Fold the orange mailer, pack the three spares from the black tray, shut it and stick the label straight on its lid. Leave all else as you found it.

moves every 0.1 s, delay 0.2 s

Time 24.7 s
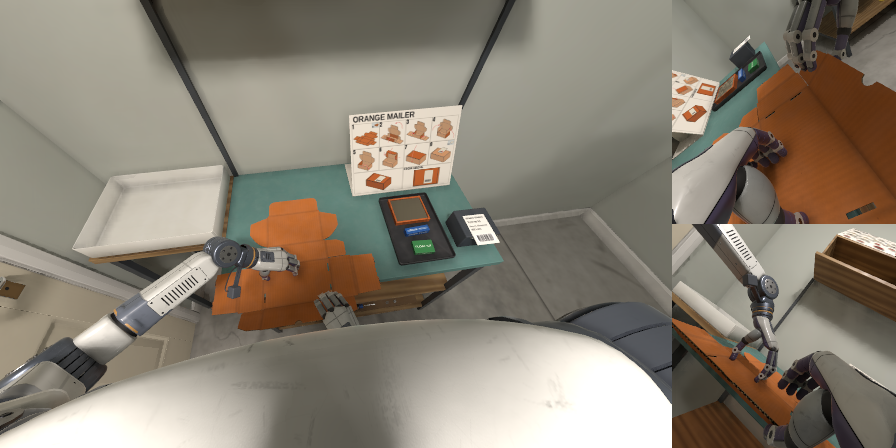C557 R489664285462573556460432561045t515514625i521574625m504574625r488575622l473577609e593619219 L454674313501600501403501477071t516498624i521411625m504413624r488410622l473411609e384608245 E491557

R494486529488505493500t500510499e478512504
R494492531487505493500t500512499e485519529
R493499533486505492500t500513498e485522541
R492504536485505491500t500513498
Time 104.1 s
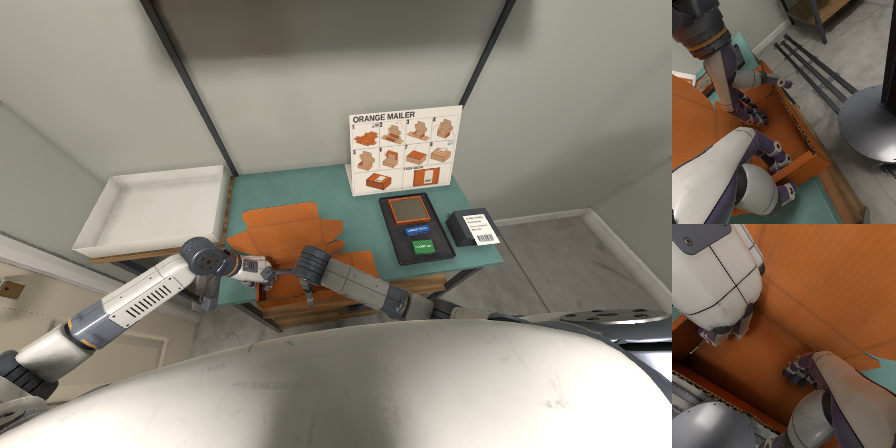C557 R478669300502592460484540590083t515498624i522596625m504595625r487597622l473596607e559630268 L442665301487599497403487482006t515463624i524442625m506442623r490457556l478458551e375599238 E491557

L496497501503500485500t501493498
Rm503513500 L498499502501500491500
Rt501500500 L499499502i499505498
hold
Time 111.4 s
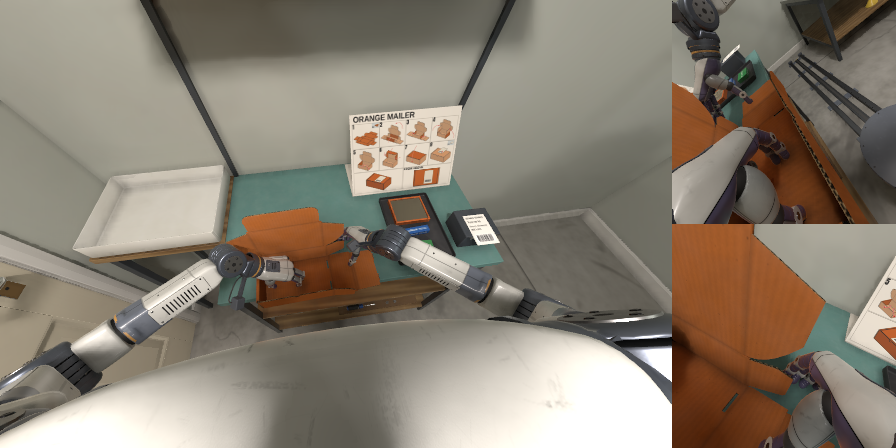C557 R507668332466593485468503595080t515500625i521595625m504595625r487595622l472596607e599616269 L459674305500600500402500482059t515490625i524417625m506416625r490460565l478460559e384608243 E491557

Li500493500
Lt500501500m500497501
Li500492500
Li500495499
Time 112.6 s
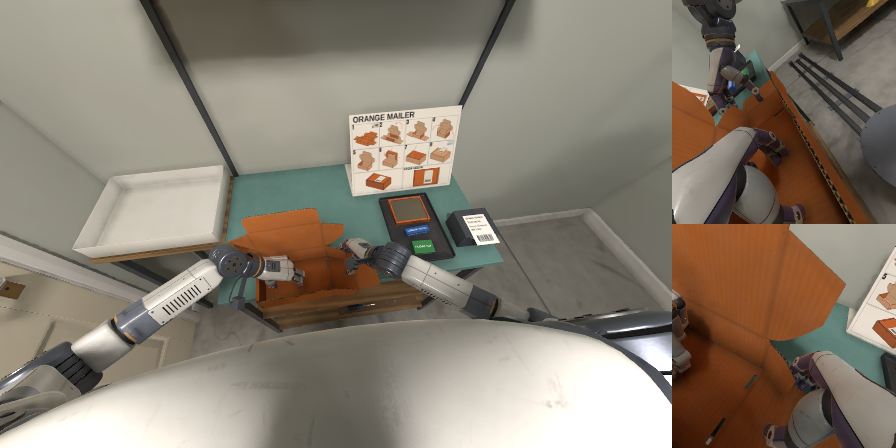C557 R506670320467593488472503596052t516520625i521585626m504589625r488590622l473590609e600618260 L459674305500600501402500482059t515489624i524412625m506418625r491460562l479460556e384608243 E491557

R480502483506503495500t498477502i501506499m500498500r500495500l500496500 Lt500497500i500505500m500499500r499499498l500499498
R473502486508503495500i501506499m500497500 Lt500498500i499504500r499498499l500499500
R466502492510504494500t500495500i501501499m500497500r500496500l499498500 Lt500499500m500498500r500499501l500500501
R460502498513505493500 Li500503500r500500503l500501502
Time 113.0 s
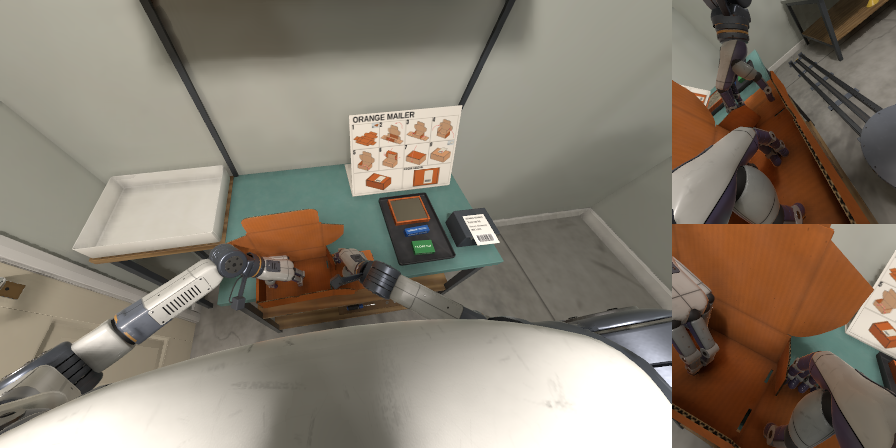C557 R500671313472596496476497597056t515513625i521583625m504585625r488585622l473587609e594622252 L459674305500600501402500482058t515489624i524413625m506419625r490459559l479460553e384608243 E491557

R461501506516505493500t500503500i500498500m499500500r500498500l500498500 Lt500500501m500498501l501501502
R466502512516504494500t500508500i500496501m500499500 Lr500500503l501500502
R478502514512502496500t500513499i500494501m500498500e474507502 Lm500498501r500500502l501500502
R489501510t500499500i500499500m500499500e489503505 Lt500501500r500500502l500500502
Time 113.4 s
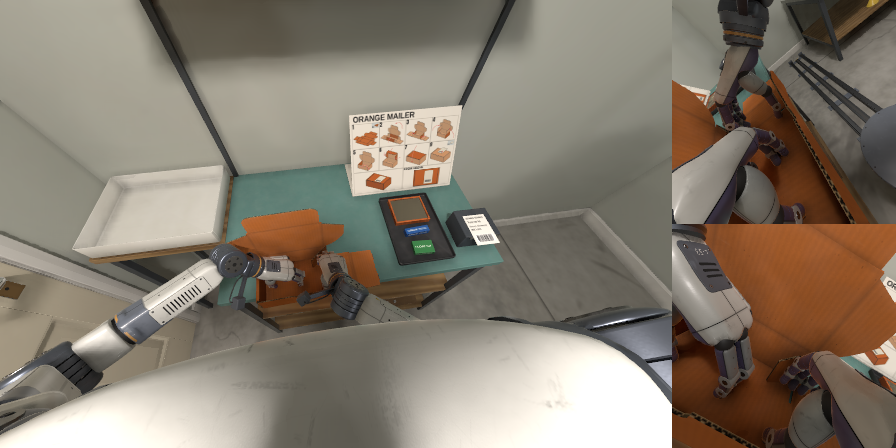C557 R486671314481597516482481597055t515512625i521582625m504583625r488582622l472585609e576630244 L459674305500600500402500482058t515489624i524412625m506418624r490459561l479460556e384608243 E491557

Ri500501500
Rm501502500
R501494499t500494500i500504500m501506500r500502500l500502500 Lr500501501
R504481494498499500500i500503500
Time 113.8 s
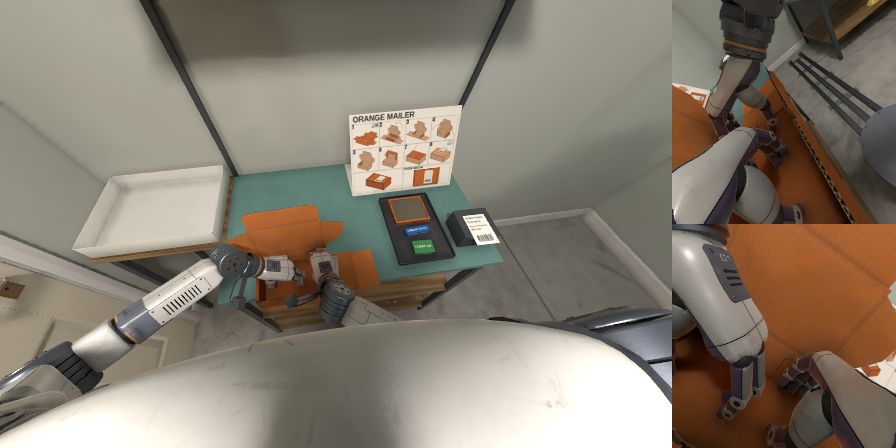C557 R482671316483596523483474595050t515514624i521580625m503579625r488582622l473584609e569631244 L459674305499600501402500482058t516489624i524413625m506419624r490459564l479460558e384608243 E491557

R510471489497499501500t500496500i500503500m501507500r500502500l500502500 Ll500500501
R516468487495499503500
R523468487494499504500t500499500m500504500e528492498
R528469488493498504500m499499500
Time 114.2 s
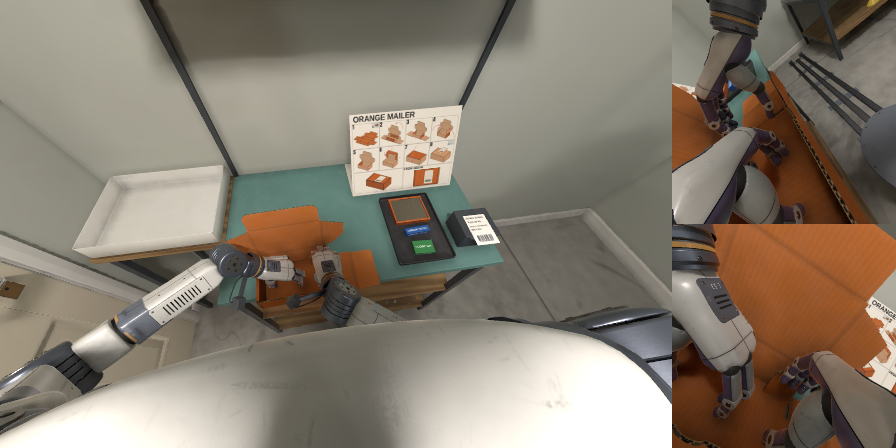C557 R485663313482596521483476595060t515510624i521584626m505585625r488584622l473586609e572631243 L459674305500600501402500482058t516489624i524413625m506419624r490460565l478461558e384608243 E491557

R523476491495498503500m499498500
R512488496
R502498500499500500500
Rm500499500
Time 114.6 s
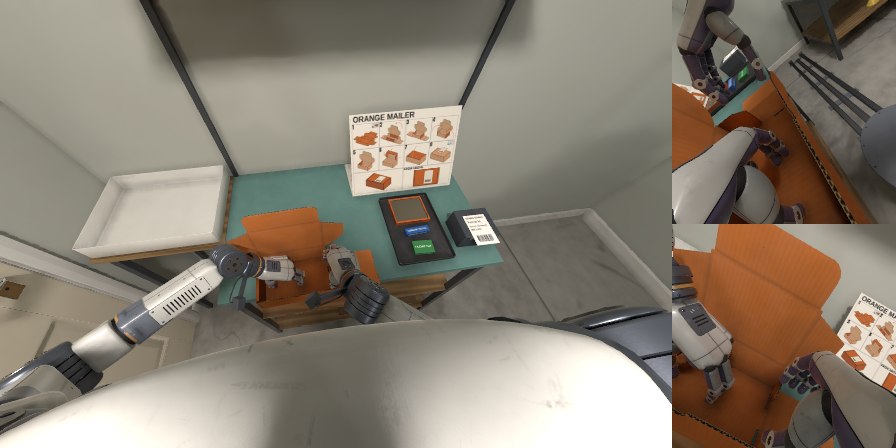C557 R494652308476596514482482597061t515509624i521584626m504585625r488584622l473587609e583627242 L459674305500600501402500482058t516489624i524413625m506419624r490460565l478460559e384608243 E491557

hold
hold
hold
R512502485501500503500
R524504469503499506500
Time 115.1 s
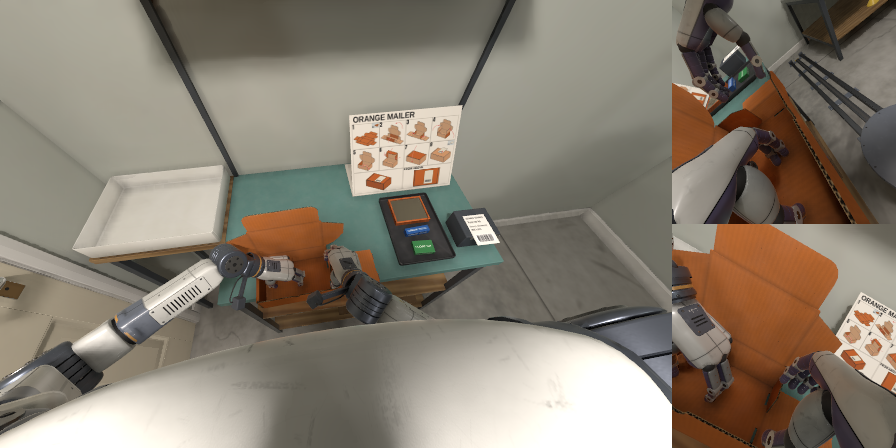C557 R495652308477596513482482597060t515509624i521584626m504585625r488584622l473587609e584627242 L459674305500600501402500482058t516489624i524413625m506419624r490460565l478460559e384608243 E491557

R533505457504498508500
R533505458504498508500e550460459
R530508460504499508500e543457462
R525513465505499507500
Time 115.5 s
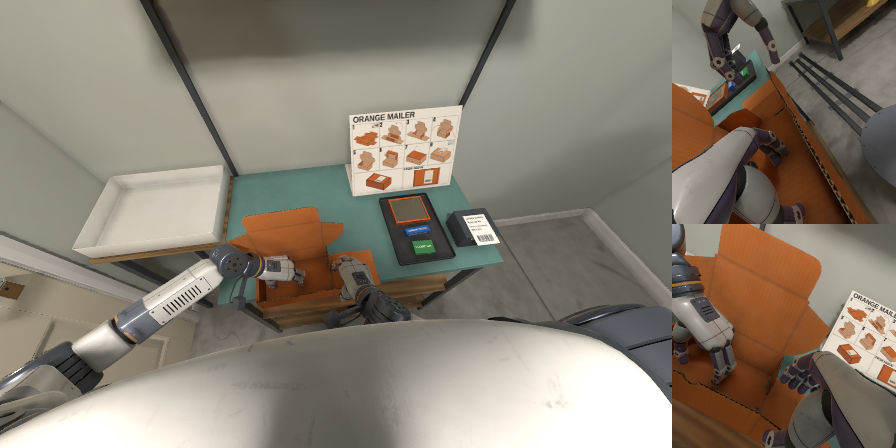C557 R502653298470594516482478596060t515509624i521584626m504584625r488584622l473587609e597620231 L459674305500600501402500482058t516489624i524413625m506419624r490460565l478460559e384608243 E491557

R517526473507499506500
R509539482509499506500
R501544495508499504500e478504471
R497541507506499502500
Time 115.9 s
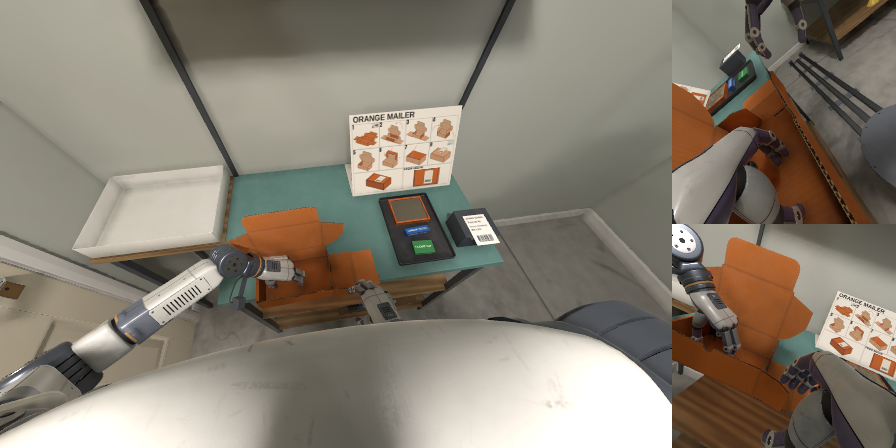C557 R513658283461589523483469593060t515509624i521584626m504584625r488584622l473587609e609604215 L459674305500600501402500482058t516489624i524413625m506419624r490460565l478460559e384608243 E491557

R494528524502500500500
R492514533498501499500
R487501537493501496500e500521542
R482497535489501494500e502522556
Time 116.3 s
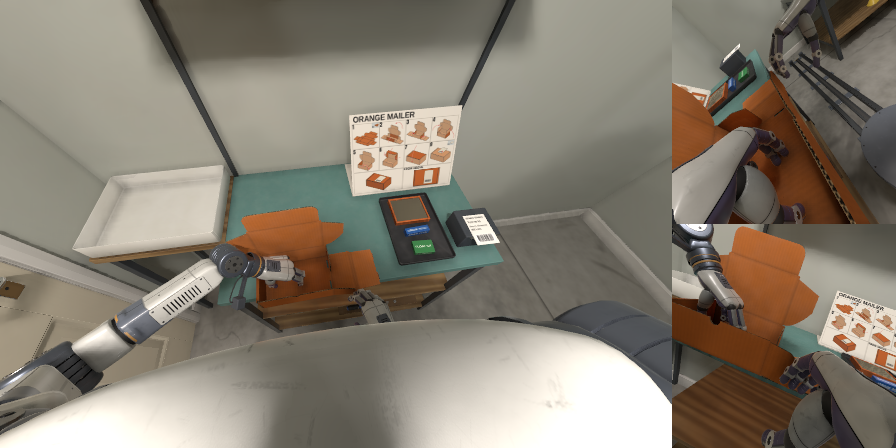C557 R512673285457585530483460590060t515509624i521584626m504584625r488584622l473587609e601608209 L459674305500600501402500482058t515489624i524413625m506419624r490460565l478460559e384608243 E491557

R477495528486501492500e496522558
R473495520485501491500
R469494510484501491500i500502500
R467494502485500491500
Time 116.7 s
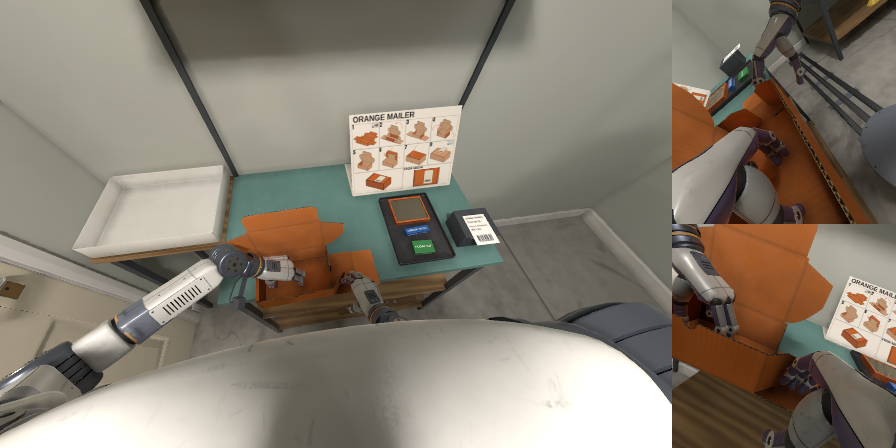C557 R506673298463591519483473595059t515509624i521583626m504584625r488584622l473587609e599617227 L459674305500600501402500482058t515489624i524413625m506419624r490460565l478460559e384608243 E491557

R467495493487500491500i501503500
R469496487490500491500
R475497480493500492500e468512500
R483498477496500493500
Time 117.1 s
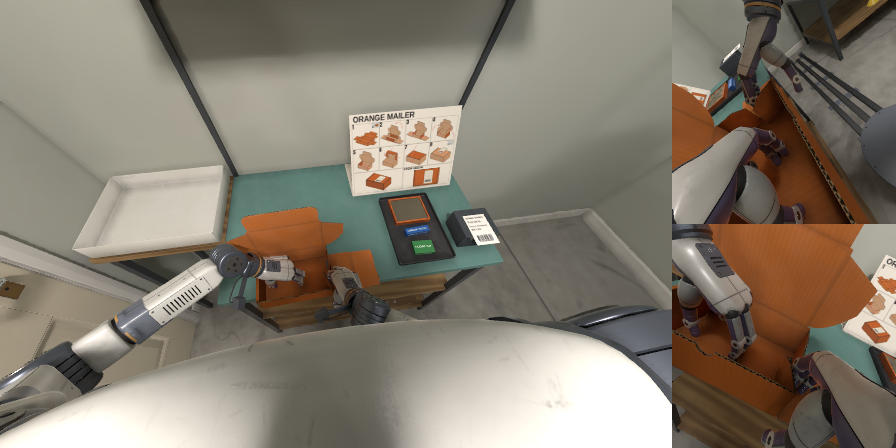C557 R495671298475597501482494598060t515509624i520584626m504584625r488584622l473587609e587626239 L459674305500600501402500482058t516489624i524413625m506419624r490460565l478460559e384608243 E491557

R492499483498500495500
Ri500499500
Ri500498500
R499500502t500499500i500499500m500501500r500501500l500501500
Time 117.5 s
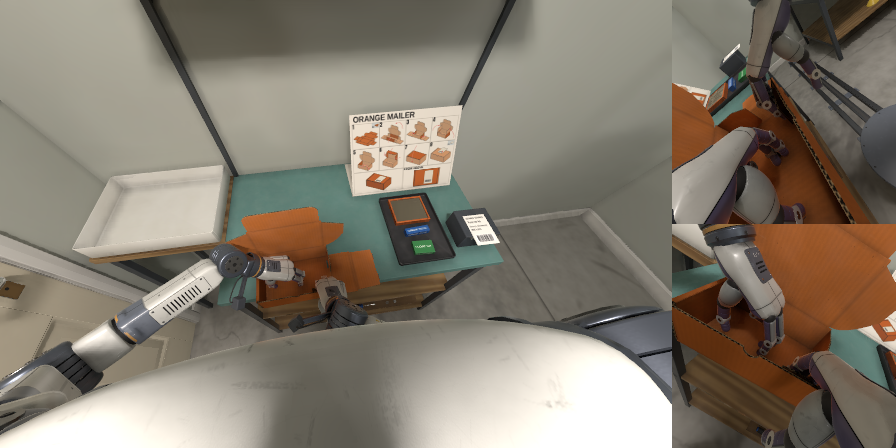C557 R488670290485599494482503598061t515509624i521586625m504584625r488584622l473587609e577629237 L459674305500600501402500482058t516489624i524413625m506419624r490460565l478460559e384608243 E491557

R495490509503500500500
R491477517507500501500t500497500i500501500m500503500r500504500l501500501
R493468517511498502500
R500466510513497502500t500496500i500503500m500504500r500504500l500504499
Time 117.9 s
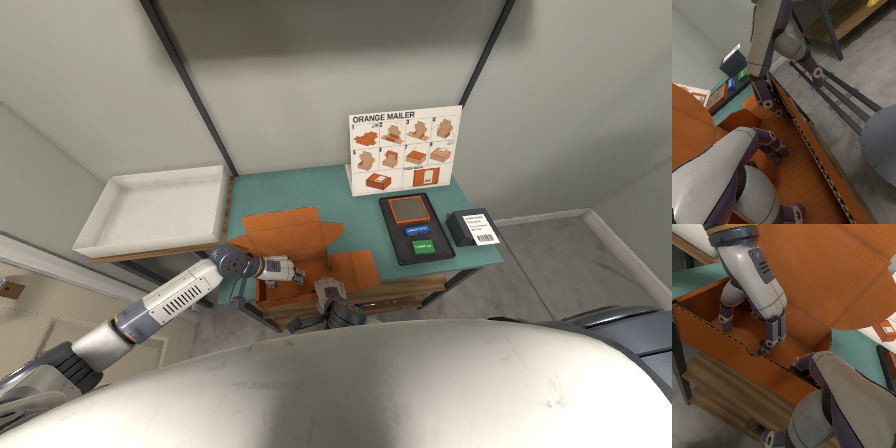C557 R487669291485599495482502598062t515509624i521586625m504585625r488585622l472587609e576629237 L459674305500600501402500482058t516489624i524413625m506419624r490460565l478460559e384608243 E491557

R509471502514496501500i500503500m500503500r500503500e520494499
R517477499515496501500t500497500i500504500m500503500r500503500l499505498e530490497
R530490498516496501500t500497500i500503500m500503500r500503500l499504498e546482493
R543503497517496501500t500496500i500503500m500504500r500503500l499505498e559472488
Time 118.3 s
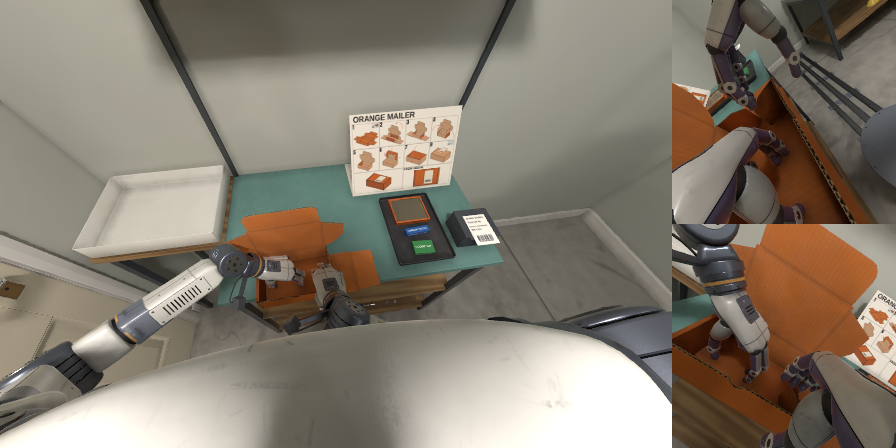C557 R487656295483598511479485597069t515505624i521589625m504589625r488589622l473590609e578629238 L459674305500600501402500482058t516489624i524413625m506419624r490460565l478460559e384608243 E491557

R551512497518496501500t500496500i500503500m500504500r500504500l499506498e564463487
R551513497517496501500e557460489
R535510497512497501500e538470494
R515504499e515487498
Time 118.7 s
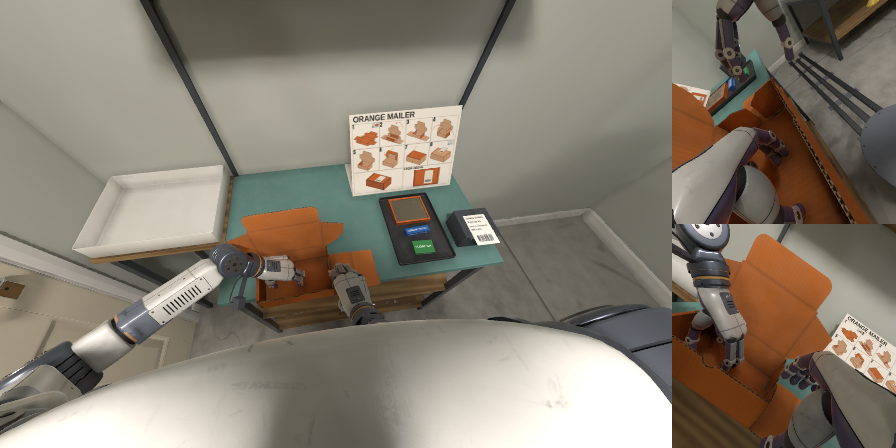C557 R502654295480592533474463589077t515501625i521593626m504593625r487593622l473592608e599619235 L459673305500600501402500482058t516489624i524413625m506419624r490460565l478460559e384608243 E491557

hold
hold
R499501502
R504507499502500500500t500497500i500503500m500502500r500502500l500502499 L497510498
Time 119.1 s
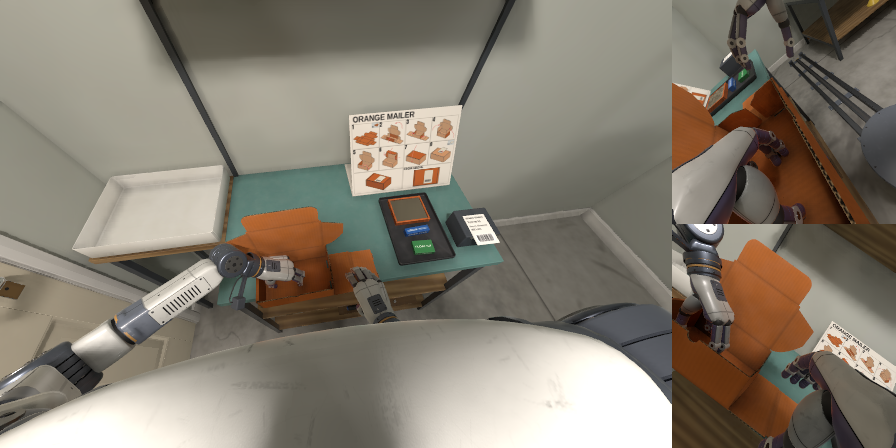C557 R511656294478588542472453584080t515499624i521594626m504594625r487595622l472596607e609611233 L459673305500600501402500482058t516489624i524413625m506419624r490460565l478460559e384608243 E491557

R517521493508499501500 L497507498
R528534486513499502500t500496500i500504500m500504500r500504500l500503498 L497505498
R534541482516498503500e512487495 L497505496499501501500
R534541481516498503500t500496500i500504500m500505500r500505500l500505498e505495502 L498505495499502501500
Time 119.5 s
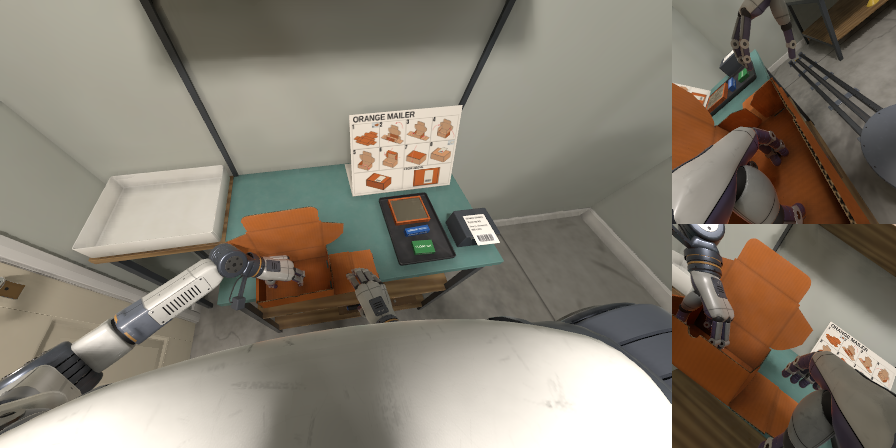C557 R514659293478586546473449582084t515497624i521596626m504596625r487596622l472596606e610610232 L459673305500600501402500482058t516489624i524413625m506418624r490460565l478460559e384608243 E491557

R534540483516498503500 L498505493
R528539485515498504500t500496499i500504499m500505500r500505500l499506497 L499505493499503501500
R517540491514498505500 L499505492
R506541496513499505500t500496499i500504499m500504500r500504499l499505497 L499505493499502501500
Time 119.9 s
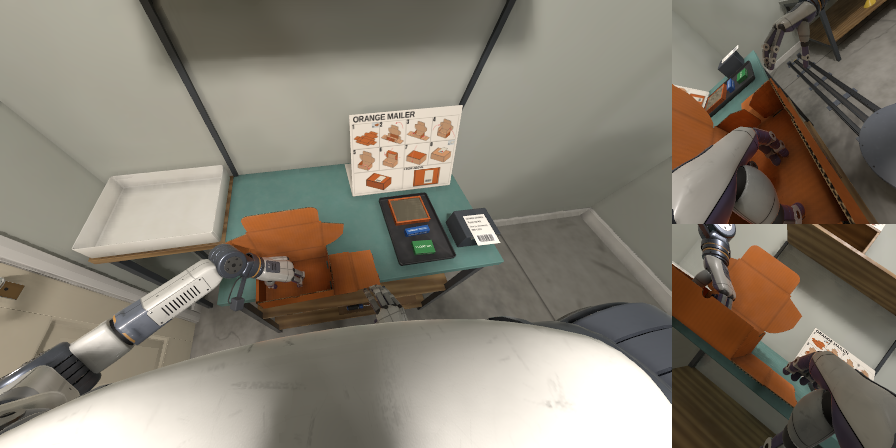C557 R528675286473573563473431568094t515492624i521601625m504601625r487602622l473598605e613607230 L459673304500600500401500483057t515488624i524414625m506418625r490460565l478460559e383608242 E491557

R501542500512499505500l500504498
R499535500509499504500r500502500
R499521501505499502500 L498505497499501501500
hold
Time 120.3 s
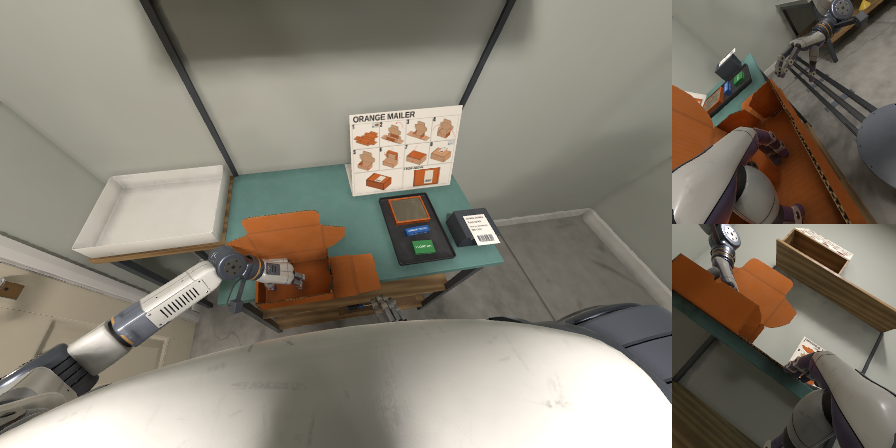C557 R532690284467557575477418552096t515488623i522606624m504605625r487606621l472602604e602617232 L459673303500600501401500485058t514489624i524415625m506418625r490460565l478460559e383607242 E491557

hold
hold
hold
hold
